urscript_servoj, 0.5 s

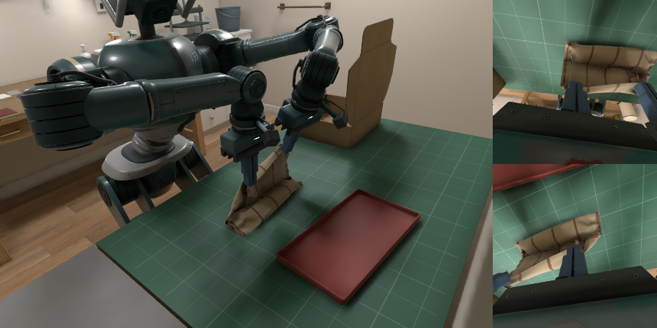R joints 103 25 -98 108 -77 85 -94, 390 -47 98, -3 1 -100, -9 -100 0, 2. L joints 104 27 -101 94 -58 96 -120, 392 91 120, -38 2 -93, -9 -100 1, 2. Torso joints 271. Base. Camera 791 -479 468, -60 63 -49, 75 66 -6
servoj([1.8022, 0.4340, -1.7022, 1.8777, -1.3506, 1.4765, -1.6351]) # right
rq_move(251) # right
servoj([1.8195, 0.4627, -1.7541, 1.6321, -1.0102, 1.6731, -2.0927]) # left
rq_move(251) # left
set_torso([0.271])
set_base([0.000, 0.000, 0.0000])

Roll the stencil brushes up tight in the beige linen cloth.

servoj([1.7150, 0.3879, -1.7292, 1.6014, -1.3306, 1.4948, -1.8681]) # right
rq_move(255) # right
servoj([1.6813, 0.2549, -1.7863, 1.1260, -1.0244, 1.8242, -2.3606]) # left
rq_move(255) # left
set_torso([0.272])
